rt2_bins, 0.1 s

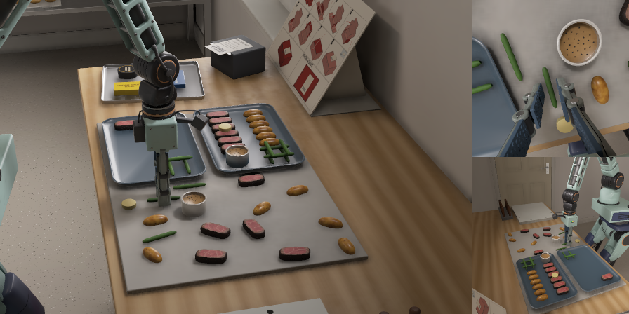R 377 188 31, 0 0 -100, 11 -99 0, 23. Base. Camera 410 -1186 894, 7 87 -50, 100 -8 0

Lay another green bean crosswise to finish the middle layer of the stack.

0 128 128 128 128 128 128 240 128 128 128
